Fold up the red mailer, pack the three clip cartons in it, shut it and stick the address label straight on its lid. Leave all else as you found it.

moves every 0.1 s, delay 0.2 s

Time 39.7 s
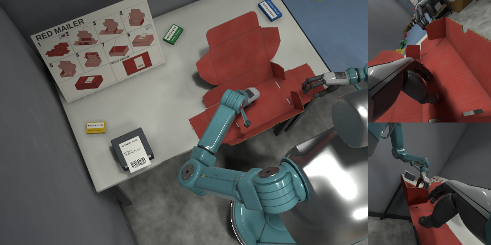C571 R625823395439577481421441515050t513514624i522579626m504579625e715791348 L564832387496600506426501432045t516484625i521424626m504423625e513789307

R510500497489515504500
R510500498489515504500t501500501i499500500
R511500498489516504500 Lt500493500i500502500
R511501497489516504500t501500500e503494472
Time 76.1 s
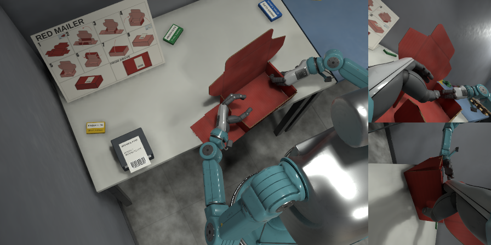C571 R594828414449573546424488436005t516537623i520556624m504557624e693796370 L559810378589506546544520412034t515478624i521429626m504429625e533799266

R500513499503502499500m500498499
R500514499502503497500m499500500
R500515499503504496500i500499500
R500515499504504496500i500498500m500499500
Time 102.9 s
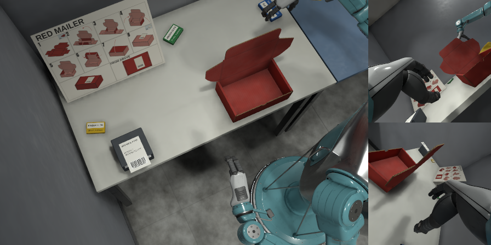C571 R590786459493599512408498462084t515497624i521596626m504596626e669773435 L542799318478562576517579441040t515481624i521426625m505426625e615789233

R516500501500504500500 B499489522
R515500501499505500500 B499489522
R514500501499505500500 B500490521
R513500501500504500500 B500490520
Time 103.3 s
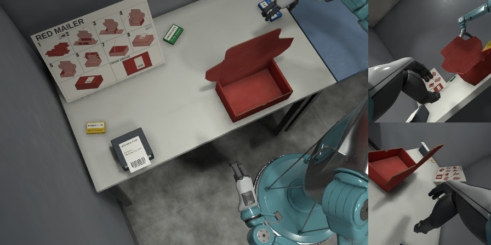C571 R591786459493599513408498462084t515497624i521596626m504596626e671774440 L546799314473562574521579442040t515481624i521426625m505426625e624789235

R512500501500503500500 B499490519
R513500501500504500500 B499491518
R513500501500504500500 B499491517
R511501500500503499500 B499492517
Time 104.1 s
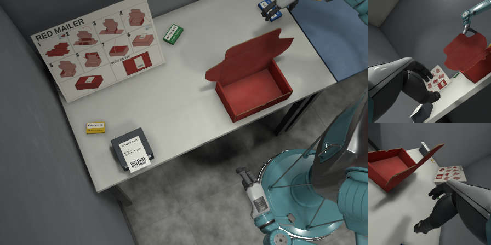C571 R590786459493599512408498462084t515497624i521596626m504596626e673775448 L551799309465562571527579445040t515481624i521426625m505426625e639789239

R508500501500502500500 B500495511
R506500500500502500500 B500495510
R505500500500502500500 B500496509
R505500501 B499496507
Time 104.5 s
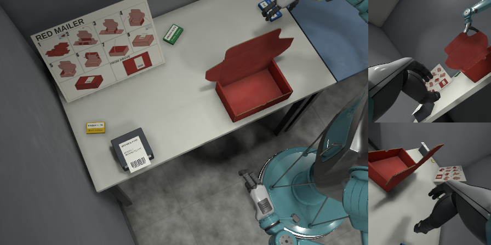C571 R591786459493599512408498461084t515497624i521596626m504596626e674775450 L553799307463562569529579446040t515481624i521426625m505426625e643789240

R504500500500501500500 B499497506
R503500500500501500500 B500498505
R502500500 B500499503
R501500500 B500499502
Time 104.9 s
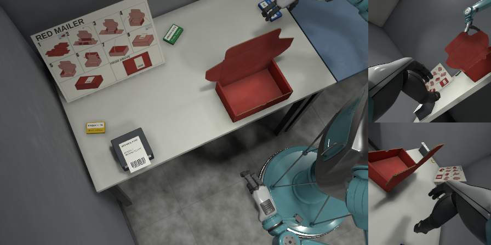C571 R591786459493599512408498461084t515497624i521596626m504596626e674775452 L555799306461562568530579446040t515481624i521426625m505426625e646789241

hold
hold
hold
R500501502
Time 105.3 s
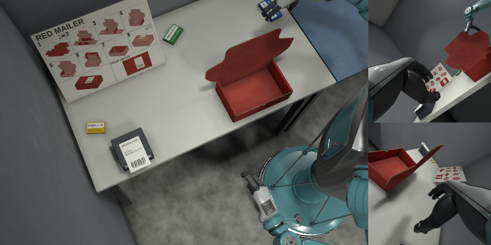C571 R591786459493599512408498461084t515497624i521596626m504596626e674775452 L555799306461562568531579446040t515481624i521426625m505426625e647789242

R502506511500499500500
R504512521501498500500
R506518531502497500500
R507521538502497500500
R507523541502497500500
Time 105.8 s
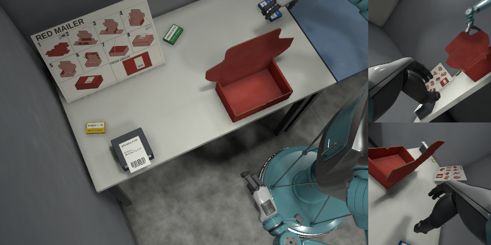C571 R592790465493599513409499459084t515497624i521596626m504596626e676775452 L555799306461562568531579446040t515481624i521426625m505426625e647789242

R508524542502496500500
R508525542502496501500
R507526540502496501500
R506531533502497500500
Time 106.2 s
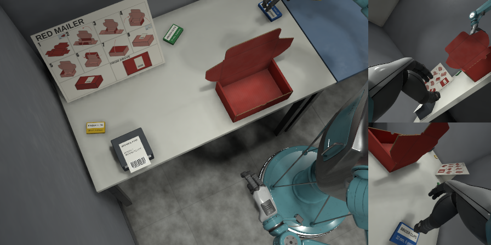C571 R595798480492599514411499455084t515497624i521596626m504596626e676774453 L555799306461562568531579446040t515481624i521426625m505426625e647789242

R504535525
R503536515502499500500
R501533507
R501528503
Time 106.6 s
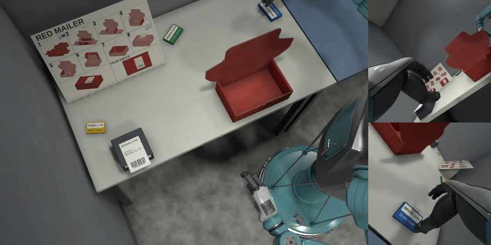C571 R597811495491598515413499451084t515497624i521596626m504596626e672773454 L555799306461562568531579446040t515481624i521426625m505426625e647789242

R500523501
R500513500
hold
R500500500
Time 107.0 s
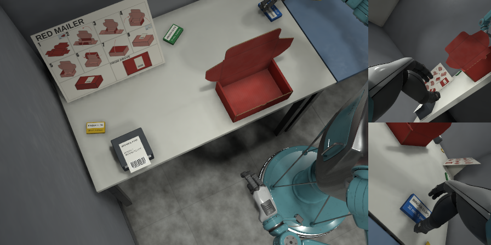C571 R598824497490598517413500451084t515497624i521596626m504596626e669776452 L555799306461562568531579446040t515481624i521426625m505426625e647789242

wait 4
R499500500 L501500500
hold
hold
hold
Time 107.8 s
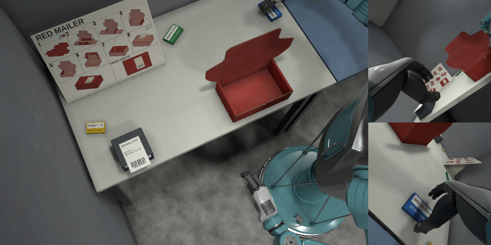C571 R598825497490598517413500451084t515497624i521596626m504596626e669777452 L555799306461562568531579446040t515481624i521426625m505426625e647789242

R498507503500499500500t500505500i500496500m500496500
R497513505500497500500
R497515503t500505500i500496500m500495500
R499512501t500505500i500496500m500495500
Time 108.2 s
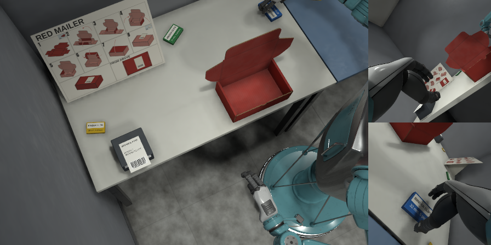C571 R597827497490598517414500450080t515499624i521594626m504594626e668776452 L555799306461562568531579446040t515481624i521426625m505426625e647789242

R500511500t500505500i500496500m500495500
R500509500t500505500i500496500m500495500
R500506500t500505500i500496500m500495500
Rt500504500i500496500m500495500
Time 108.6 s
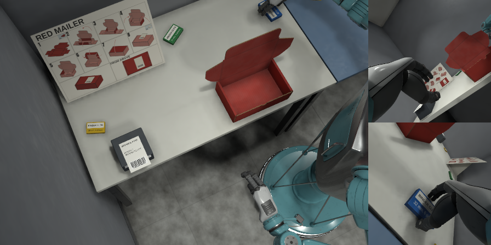C571 R597832498490598516414500448068t515505624i521589626m504588626e664777451 L555799306461562568531579446040t515481624i521426625m505426625e647789242

Rt500504500i500495500m500495500
Rt500504500i500495500m500495500
Rt500504500i500495500m500495500
Rt500504500i500495500m500495500
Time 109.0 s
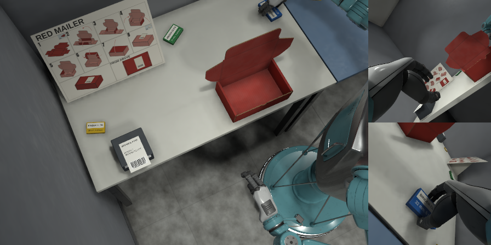C571 R596833498490598517414500448057t515511624i521584625m504582626e664777451 L555799306461562568531579446040t515481624i521426625m505426625e647789242

Rt500499500i500495500m500500499
Ri500495500
Rt500501500i500500499m500499500
Rt500509500i500496500m500496500
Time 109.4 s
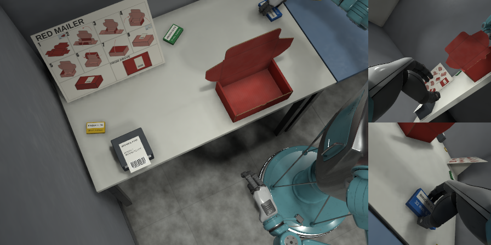C571 R597833498490598516414500448055t515511624i521580626m504580625e664777451 L555799306461562568531579446040t515481624i521426625m505426625e647789242

R500497501t501518498i500491499m500493499
R500493500t502523496i500487498m500492498
R499485500
R500479500t501522496i499486498m500490498
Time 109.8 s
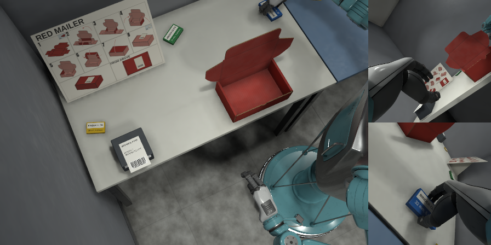C571 R597832498490598517414500448051t515513624i521579625m504579625e664777451 L555799306461562568531579446040t515481624i521426625m505426625e647789242

R500476500
R500479500
R500487500
hold
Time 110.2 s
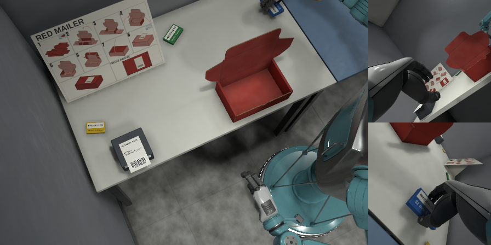C571 R597823498490598517414500448050t516514624i521579625m504579625e666775452 L555799306461562568531579446040t515481624i521426625m505426625e647789242

hold
hold
R499486499
R499471495
R497464484500501500500
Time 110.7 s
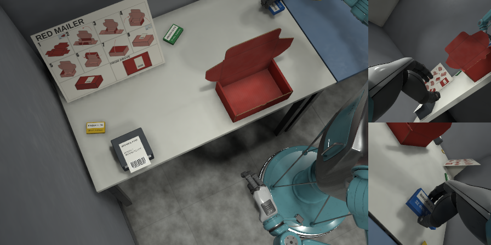C571 R597821498490598517414500448050t516514624i521579625m504579625e667775453 L555799306461562568531579446040t515481624i521426625m505426625e647789242

R493468470
R490480458500502500500
R489492450499502500500
R489498449499502500500
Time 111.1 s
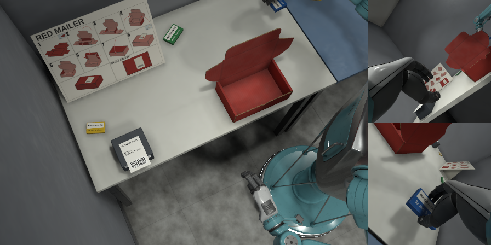C571 R595808492490598517414500449050t516514624i521579625m504579625e671774454 L555799306461562568531579446040t515481624i521426625m505426625e647789242

R489499453499502500500e504515488
R490500459
R492500465499501500500
R493500472500501500500t500521496i500486498
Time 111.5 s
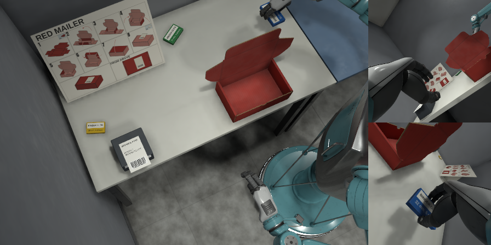C571 R590806471491598517412500452050t516514624i521579625m504579625e676779449 L555799306461562568531579446040t515481624i521426625m505426625e647789242

R495500479
R497500488
hold
hold
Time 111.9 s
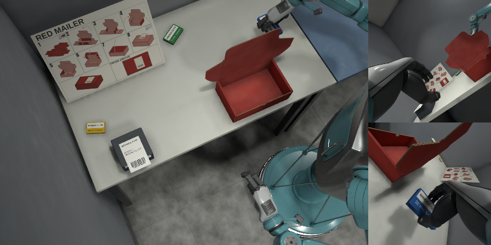C571 R587806459491598518411501454050t515513624i521578625m504578625e675782447 L555799306461562568531579446040t515481624i521426625m505426625e647789242

R500500500
hold
B500501499
R498500499 B501501497
R497500498500499500500 B502502494
R496500498500498500500 B502504492
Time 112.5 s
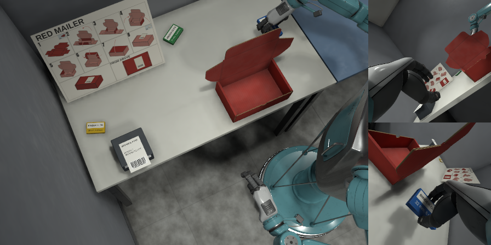C571 R587806458491598517411500453050t515513624i521578625m504578625e675783446 L555799306461562568531579446040t515481624i521426625m505426625e647789242

R495500498500497500500 B503505489
R494500497500497500500 B503505487
R492500497500497500500 B504506486
R492500496500497500500 B504507484
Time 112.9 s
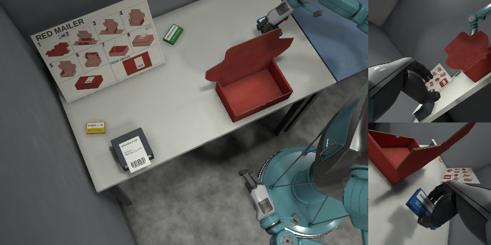C571 R587806457491598517412500453050t515513624i521578625m504578625e675783445 L553799308463562569529579446040t515481624i521426625m505426625e644789241

R491499495500497500500 B505508482
R491500495500496500500 B505508480
R490500495500495500500 B506509479
R489500495500495500500 B506509478
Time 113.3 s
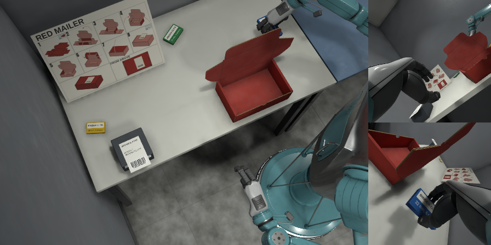C571 R587806457491598517411500454050t515513624i521578625m504578625e674783443 L549799311466562571527579444040t515481624i521426625m505426625e636789240

R489500495500496500500 B506510478
R489500494500496500500 B506510477
R489500494500495500500 B506510477
R489500495500495500500 B506510477
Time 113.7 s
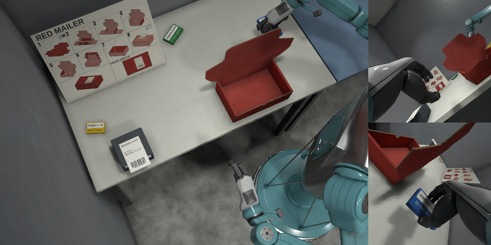C571 R587806458491598517411500454050t515513624i521578625m504578625e673783440 L544799316471562573523579442040t515481624i521426625m505426625e627789239

R489500495500495500500 B506510477
R489499494500495501500 B506509477
R489500494500496500500 B506509478
R490500495500496500500 B506509479
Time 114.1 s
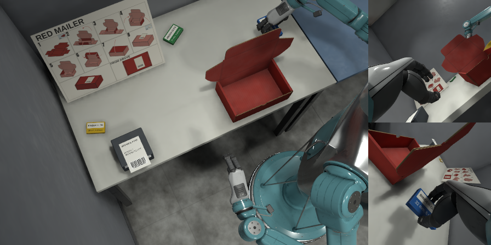C571 R587806458491598517412501453050t515513624i521578625m504578625e671782436 L539799321476562575519579441040t515481624i521426625m505426625e616789239

R490500495500496500500 B505508480
R491500495500496500500 B505508482
R493500497500497500500 B505507483
R493500497500497500500 B504506485
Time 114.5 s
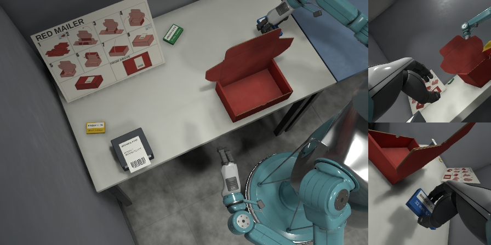C571 R587806457491598517411500454050t515513624i521578625m504578625e670782433 L535799326481562576515579440040t515481624i521426625m505426625e606789239

R493500497500497500500 B503506487
R495499497 B503505489
R496499497500498500500 B502504491
R497500499 B502503494
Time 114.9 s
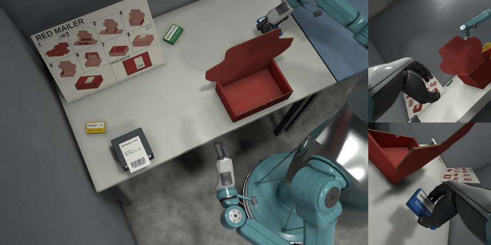C571 R587806458491598517411500454050t515513624i521578625m504578625e669782431 L532799331485562577512579439040t515481624i521426625m505426625e599789240

B501502496
hold
hold
R500500500
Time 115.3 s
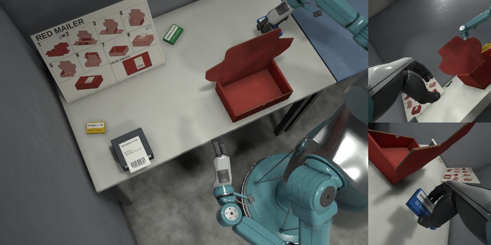C571 R587806458491598517411500454050t515513624i521578625m504578625e668782430 L531799332486562577511579439040t515481624i521426625m505426625e596789241

hold
hold
hold
R505486500
R510471499
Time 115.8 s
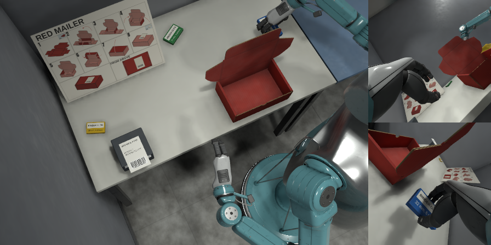C571 R587806458491598517411500454050t515513624i521578625m504578625e668782430 L531799332486562577511579439040t515481624i521426625m505426625e596789241

R514458499
R516453499
R517449500
R520449499
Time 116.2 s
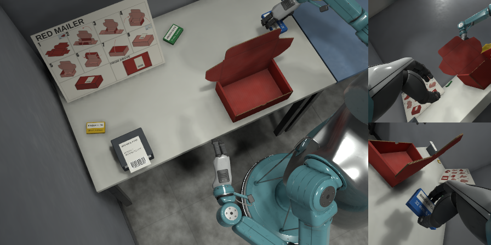C571 R590796457491598517411500454050t515513624i521578625m504578625e670779433 L531799332486562577511579439040t515481624i521426625m505426625e596789241

R528454498e516478512
R538462498e530477509
R547477497499501500500e542484501
R551490492e547494492
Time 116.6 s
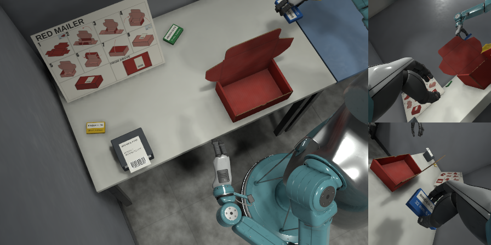C571 R599775457491598518411500454050t515513624i521578625m504578625e674770438 L531799332486562577511579439040t515481624i521426625m505426625e596789241

R543498478
R531500463500501500500e540499484
R512501452e530495489
R495501447
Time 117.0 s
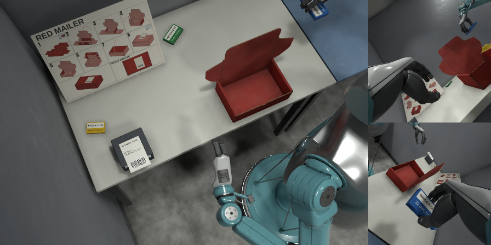C571 R619768452491598517411500455050t515513624i521578625m504578625e692766436 L531799332486562577511579439040t515481624i521426625m505426625e596789241

R479501450499500499500
R468500455
R460500460499501500500e453506515
R455500464e440511512
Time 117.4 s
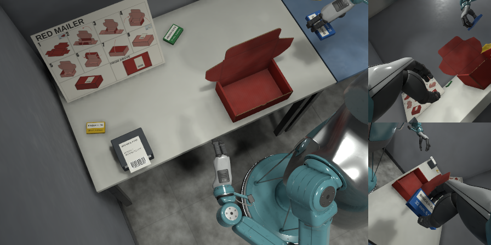C571 R618768431492598518410501456050t515513624i521578625m504578625e698765434 L531799332486562577511579439040t515481624i521426625m505426625e596789240

R452500467e435510508
R452501469499500501500
R453506470499501501500
R455513472
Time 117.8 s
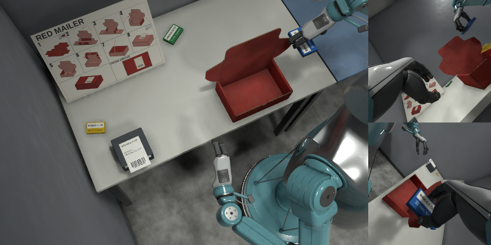C571 R598769415493598518410501457050t515513624i521578625m504578625e668768440 L531799332486562577511579439040t515481624i521426625m505426625e596789241

R462527476
R470540481
R478549486500500501500
R483553490
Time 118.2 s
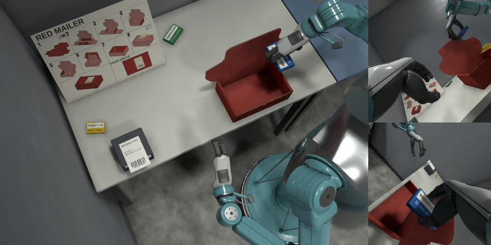C571 R582774405493598517409501458050t515513624i521578625m504578625e654771437 L531799332486562577511579439040t515481624i521426625m505426625e596789241

R485554491
R486555492500501501500
R490555494
R494554496
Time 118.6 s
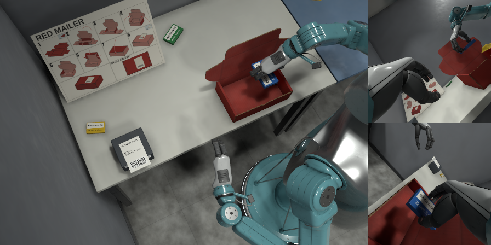C571 R574795400493598517409501458050t515513624i521578625m504578625e656781430 L531799332486562577511579439040t515481624i521426625m505426625e596789241

R498549499
R500543500
R501536501
R501529501
